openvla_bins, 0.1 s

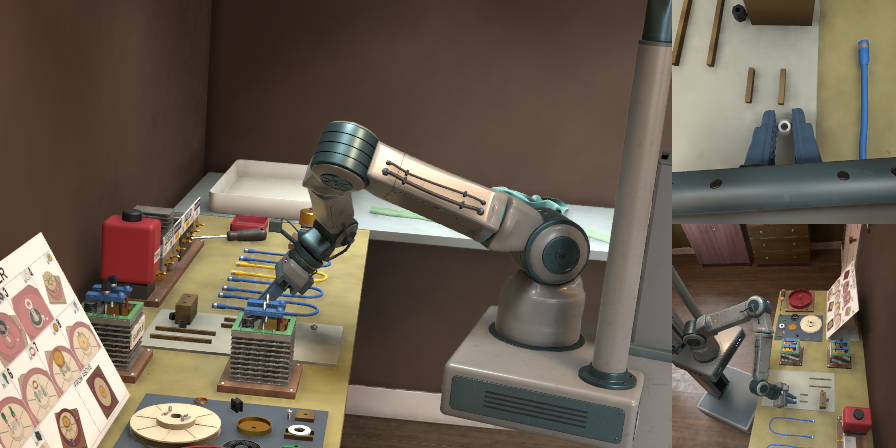R -152 164 2100, -68 72 13, -7 -24 97, 14. Base. Camera 1533, 8 -97 -24

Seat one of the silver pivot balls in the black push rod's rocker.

130 122 111 128 129 128 21 128 128 128
